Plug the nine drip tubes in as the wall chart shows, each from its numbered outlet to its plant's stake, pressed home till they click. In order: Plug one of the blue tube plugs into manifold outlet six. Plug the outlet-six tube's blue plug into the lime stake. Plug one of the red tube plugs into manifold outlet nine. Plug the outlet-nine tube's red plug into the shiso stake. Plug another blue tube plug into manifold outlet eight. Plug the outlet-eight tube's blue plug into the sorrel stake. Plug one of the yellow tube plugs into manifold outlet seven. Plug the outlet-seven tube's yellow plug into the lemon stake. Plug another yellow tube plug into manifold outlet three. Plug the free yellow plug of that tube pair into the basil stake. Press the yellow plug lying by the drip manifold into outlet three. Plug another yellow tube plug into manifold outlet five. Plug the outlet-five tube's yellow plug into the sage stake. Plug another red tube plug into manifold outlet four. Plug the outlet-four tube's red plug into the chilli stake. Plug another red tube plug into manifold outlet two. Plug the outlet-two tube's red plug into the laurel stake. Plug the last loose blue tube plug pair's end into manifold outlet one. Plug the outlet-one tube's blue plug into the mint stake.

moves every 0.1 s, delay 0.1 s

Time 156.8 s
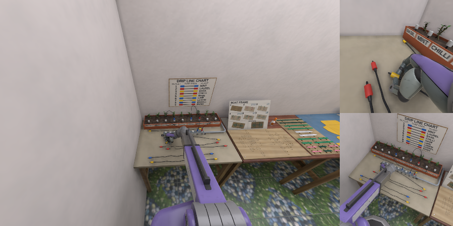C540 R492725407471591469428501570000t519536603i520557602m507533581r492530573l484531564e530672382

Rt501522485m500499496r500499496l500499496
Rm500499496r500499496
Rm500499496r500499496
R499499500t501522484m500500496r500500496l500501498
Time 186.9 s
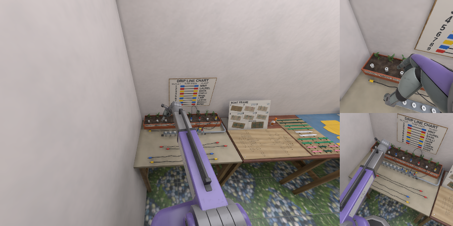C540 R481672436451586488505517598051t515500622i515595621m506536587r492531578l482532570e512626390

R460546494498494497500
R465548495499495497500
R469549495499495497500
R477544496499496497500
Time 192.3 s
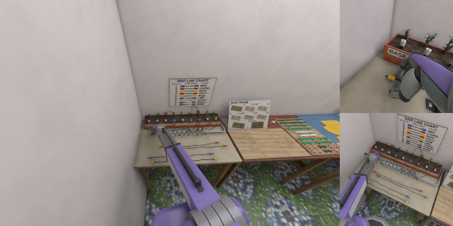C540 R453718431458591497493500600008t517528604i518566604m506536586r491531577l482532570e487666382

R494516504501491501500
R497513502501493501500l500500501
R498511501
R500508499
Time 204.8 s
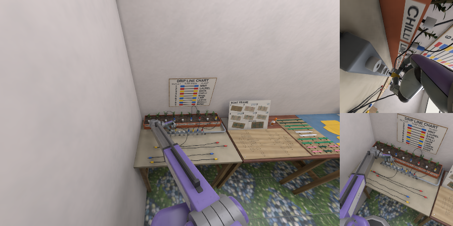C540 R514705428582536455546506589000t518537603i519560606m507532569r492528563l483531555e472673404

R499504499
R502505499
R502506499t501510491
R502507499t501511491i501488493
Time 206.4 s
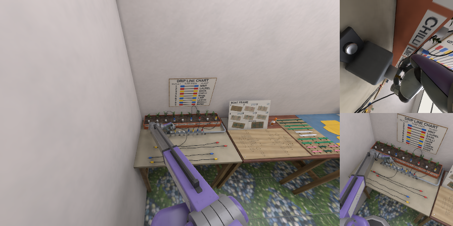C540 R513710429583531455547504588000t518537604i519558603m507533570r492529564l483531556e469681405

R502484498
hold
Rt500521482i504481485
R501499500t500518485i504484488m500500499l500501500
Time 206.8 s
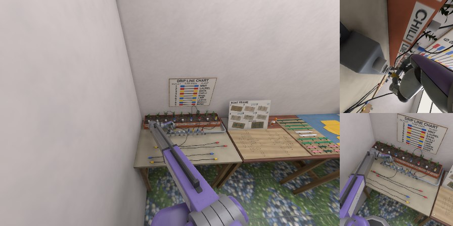C540 R514705428584531455546504588000t520537605i519557603m507533570r492529564l483531556e470677404

Rt499514489i503488492m500499499r499500498l500501499
Rt499509492i502491495
Rl501500500
Rl501500501
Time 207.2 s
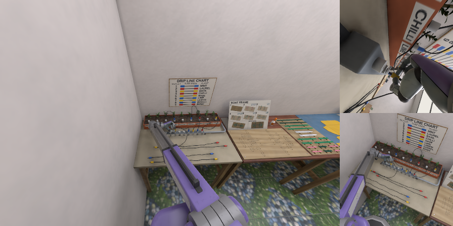C540 R514705428584531455546504588000t518537605i520557603m507532569r492529563l482531556e470677404

hold
hold
hold
R499500501502500500500
R498500502503500500500
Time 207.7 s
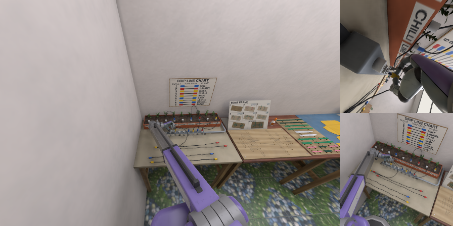C540 R514705428584531455546504588000t518537605i521557604m507532569r492529563l483531556e470677404

R498502501
R500503500
R501505499
R502506499
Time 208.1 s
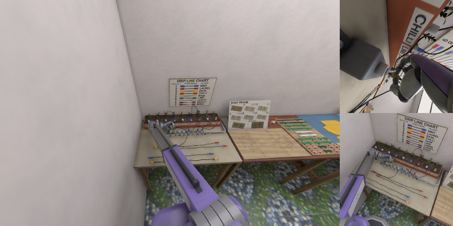C540 R513707429584532455546502589000t518537605i521558604m507532569r492529563l483531556e469678404

R502507499t500511492i500490494m500501501
R502509499t501513490i500488492r500501500
R501509499500500500500t504515488i500486490
R501508499t505517486i499484488
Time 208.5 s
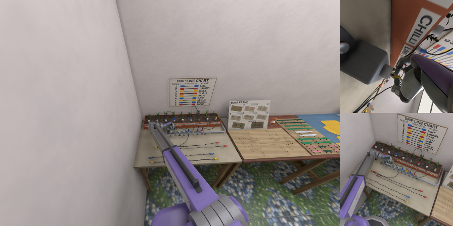C540 R513709429584532455547502588000t514537604i522558604m507533570r492529563l483531556e469680405

R501508499t507519484i503482486r500500499
R501508499t507521482i504480484
R500507500
hold
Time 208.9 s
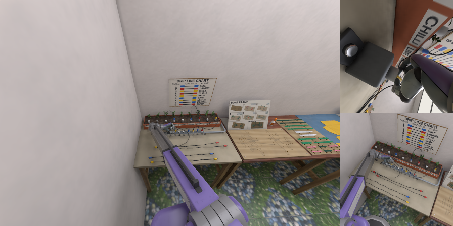C540 R513710429584532455547501589000t514537605i519558604m507533570r492529563l483531556e469682405

hold
hold
hold
R500500500
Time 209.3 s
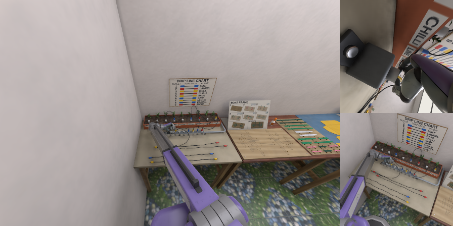C540 R513711429584532455547502588000t513537605i519558604m507533570r492529563l483531556e469682405

R500497500
R500494499
R501493499t507522481i504480485
R501494499t506520482i504482486
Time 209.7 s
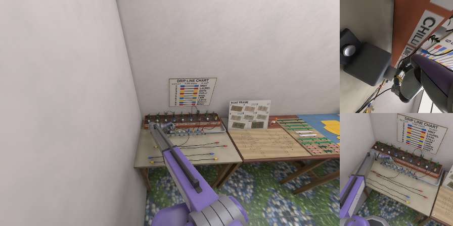C540 R513709429584532455546502589000t515537605i519558604m507533570r492529563l483531556e469681404

Rt506517486i503486490m500499499r500499499l501500500
Rt504512490i502490494r500499498l501500499
Rt502511491i502492496l501500500
Rr499500499
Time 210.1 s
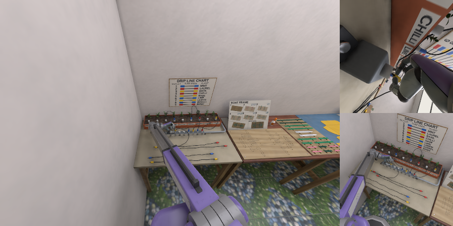C540 R513708429584532455546502589000t519537605i522557603m507532569r493528563l483531555e469680404

Ri498491495m500501500l500500501
hold
hold
hold
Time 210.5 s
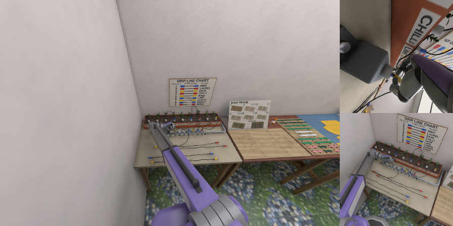C540 R513708429584532455546502589000t519536605i519558604m507532569r492528563l482531556e469680404

hold
hold
hold
R501495499t500509493i501493497r500501500l501500501
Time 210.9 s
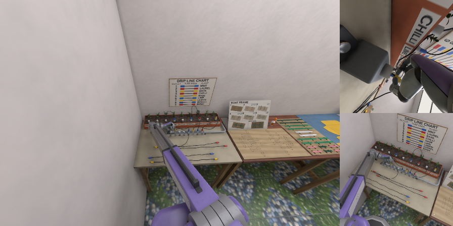C540 R513708429584532455546502589000t519536605i519558604m507532569r492528563l482531556e469680404

R501491499t500508493i501494497
R500487498t500507494i501495498
R499485497t500506494i501496498l501500501
R496483494501500502500
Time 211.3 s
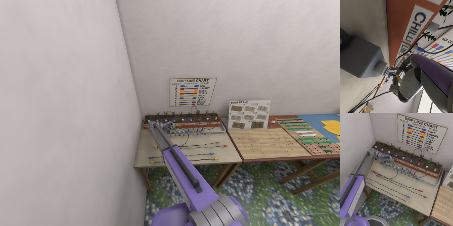C540 R513705428584532455546502589000t518536605i519558604m507532569r492529563l483531556e469677404

R492483490502499504500t500505495
R486485485503497509500
R481489482504496514500t500504496i500496498
R477493480506495517500
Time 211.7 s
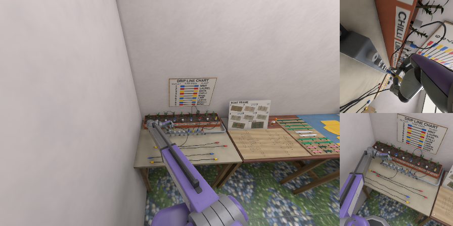C540 R509700424582540459544503590000t518537604i519559604m507532570r492529564l483531556e468670399

R475499481506495518500m500500501
R472502484506495519500t500503497l501500501
R471503487506495520500t500504497i501494498
R471505489506495520500t500505496i501493497
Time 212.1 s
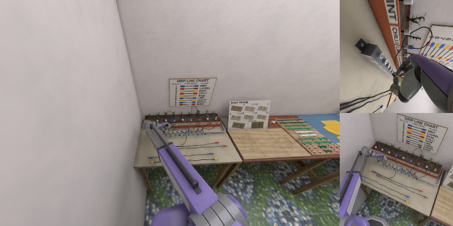C540 R498701418572561468537505593000t518537603i519559604m507532570r492529564l483531556e466660388

R470506491507495520500t500506496i501492496
R471508494507495519500t501507495i502492495
R471509495507494519500t500508494i502491494
R471511497506494520500i502490494m500500499
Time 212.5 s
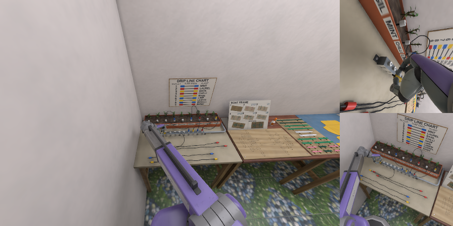C540 R485704416556580479529505596000t518537603i519559604m507532570r492529564l483531556e465655379

R472512497506494520500
R474514499506495520500
R476517499506495519500
R478520500506495519500
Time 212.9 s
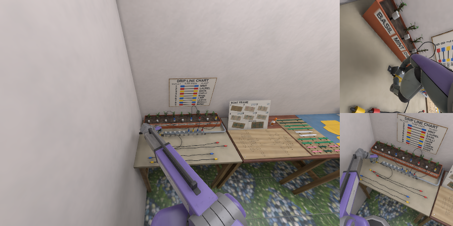C540 R473710416536593489520504598000t518537603i519559604m507532569r492529564l483531556e466654373

R480522500506495519500
R486522501505496514500
R491521501503498508500
R495518501
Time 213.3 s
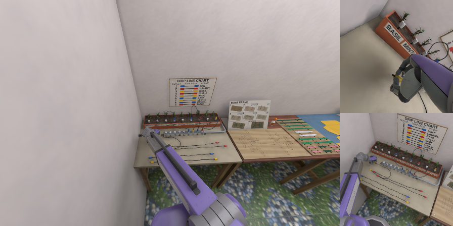C540 R465719416516599498514500599000t517537603i519559604m507532569r492529564l483531556e469662369

R498514500t500505497i502493496
R500507500t499502498i501495497
Rm500500501
hold
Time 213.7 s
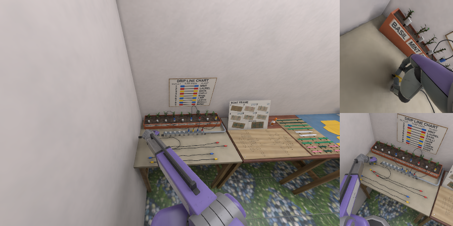C540 R464723417515599498514500599000t517537604i519559604m507532569r492529564l483531556e469665369

Rl501500502
hold
hold
Rt500501499i501497499r500500499l500500501
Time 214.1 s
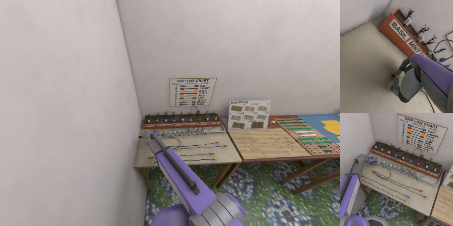C540 R464723417515599498514500599000t517537604i519559604m507532570r492529564l483531557e469665369

Rt501500500i501500500r500500499l500500499
Rt500499500i500501500
hold
Rt499498500i499501500
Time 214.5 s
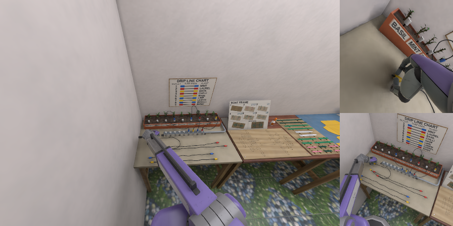C540 R464723417515599498514500599000t517536604i519559604m507532570r492529564l483531556e469665369

Rt500498500i499502500
Rt500495501i499505501m500500501r500500501l500500501
Rt500492500i499508501m500502505r499501505l500500506
Rt500493501i499508501m500502507r499500506l500500510
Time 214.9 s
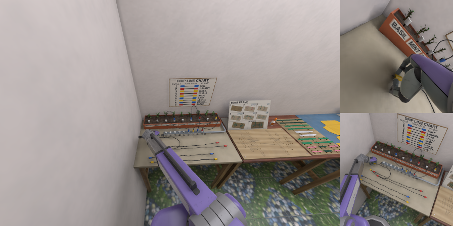C540 R464723417515599498514500599001t517532604i518563605m507532571r492529564l482531557e469665369

Rm499502512l500500506
Rt501498500i500502500r500500506l500501507
Rm500502505r500500505l500501506
R502498499500499504500t500501499i500498499m500501503r500502506l500502507
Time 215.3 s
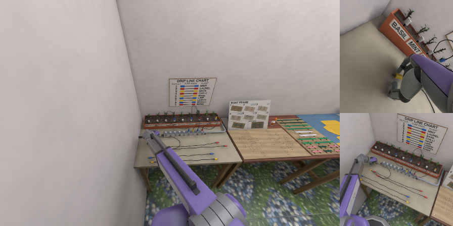C540 R464723417515599498514500599011t517526605i518570606m506535583r492529573l482531566e469665369

R503495499501497511500i500498500m500501503r500501503l501501503
R505492499501496518500r500501502l501501502
R506491499501495520500t500501500m500501502
R507491499501495521500
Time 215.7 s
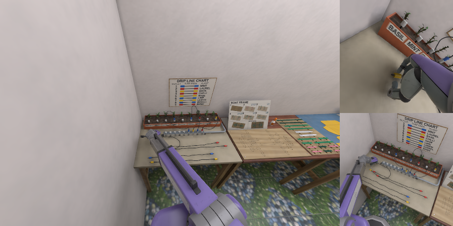C540 R464721416496600499509501600010t517527604i518568606m506536586r492531578l482532570e479663367

R507491499501495521500l500500501
R507492499502495521500
R508493500502496521500
R510493500501496518500
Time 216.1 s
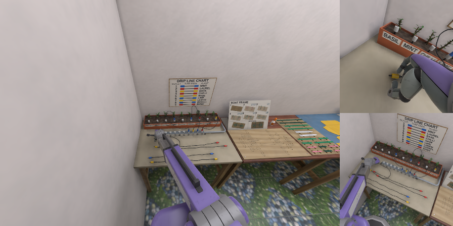C540 R465719416473596500503501600010t517528604i518568606m506536586r492531578l482532571e489663366

R512493500501497513500
R510495500501498508500
R506497499
hold
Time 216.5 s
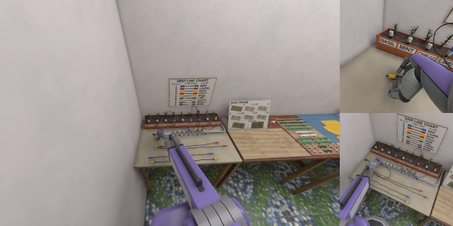C540 R468717416458591500500500600010t517528604i518568606m506536586r492531578l482532571e500664366

hold
hold
hold
hold
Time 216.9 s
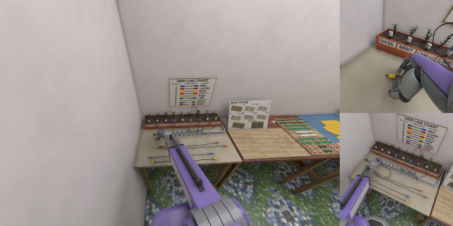C540 R469716416458591500500500600010t517528604i518568606m506536586r492531578l482532571e500664366

R500499500
hold
hold
hold
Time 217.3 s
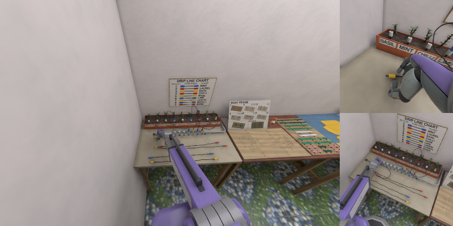C540 R468716416458591500500500600010t517528604i518568606m506536586r492531578l482532571e500664366

R499503503500493499500
R497507507500487497500
R495510509501482496500
R496511508501482496500
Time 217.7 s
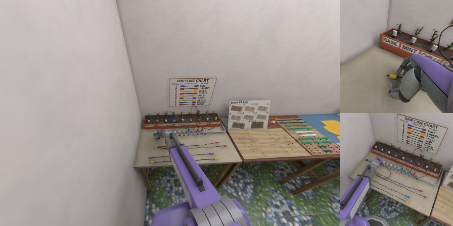C540 R467718418461592496489500599010t517528604i518568606m506536586r492531578l482532571e501665369

R497512506501481497500
R497512505500482497500
R498512503500488498500
R499511501500494499500
